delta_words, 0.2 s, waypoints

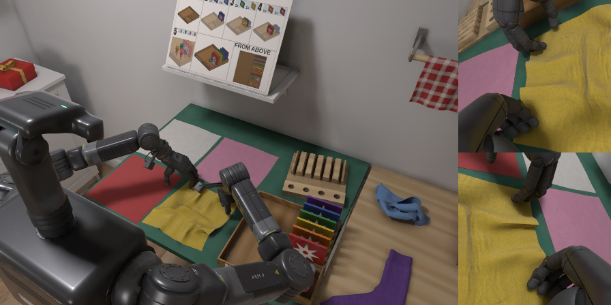R -37 937 766, 4 98 -17, -24 17 96, 31, tips 16 26 123, 21 70 125, 4 73 125, -12 75 121, -28 77 109. L -204 935 875, -14 99 1, -99 -14 2, 64, tips 15 -7 125, 21 -86 126, 4 -86 125, -12 -88 121, -28 -90 109. Base. Camera 956, -2 67 74, 100 3 0

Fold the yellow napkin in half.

R right 1 down 2 tipaway 0 open 9t499494501i500504500m500502501r500500500l500500500 L left 1 down 2 away 1 tipaway 0 open 1t500501500i500500500m500500500r500500500l500500500 B500500500
